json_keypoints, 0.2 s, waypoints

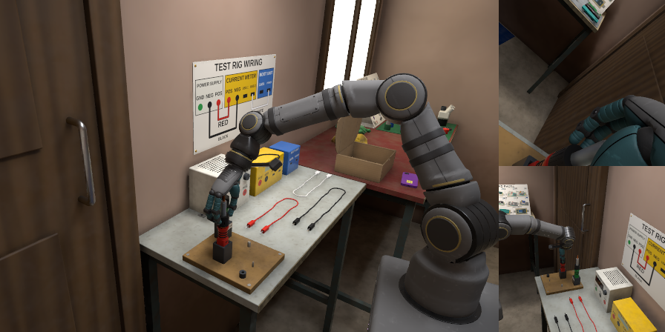R 530 37 136, 1 -1 -100, 35 94 -1, 29, tips 12 19 104, 20 60 105, 5 60 106. Base. Camera 206 676 559, 36 -85 -38, -91 -40 5
{"arm": {"points": [529.2, 38.5, 255.9, 521.7, 14.0, 136.1, 538.7, 60.0, 135.7], "thumb": [12.4, 18.5, 104.3], "index": [20.4, 59.9, 105.1], "middle": [5.3, 60.5, 105.7]}, "base": [0.0, 0.0, 0.000]}

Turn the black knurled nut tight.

{"arm": {"points": [530.4, 36.4, 256.0, 534.9, 12.2, 136.0, 526.4, 60.7, 136.0], "thumb": [12.4, 19.1, 104.3], "index": [20.4, 59.5, 105.1]}, "base": [0.1, 0.1, 0.000]}
